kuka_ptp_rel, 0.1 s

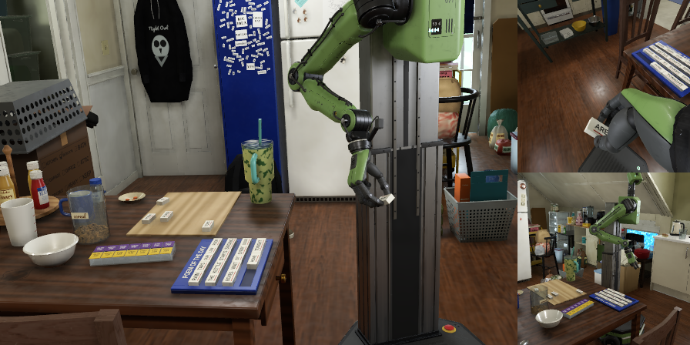R joints -55 20 131 -50 102, 194 -207 149, 30 55 -78, 35 -82 -45, 21, tips 15 28 124, 25 65 126, 6 65 125, -10 43 56. Torso joints 857. Base. Camera 1487 -828 653, -94 21 -28, 24 97 -7

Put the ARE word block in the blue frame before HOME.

PTP_REL {A1 1.92, A2 1.23, A3 -2.62, A4 -2.01, A5 1.03}
GRIP(6.5)
SET_base({forward 0.0, left 0.0, turn_left -0.04})
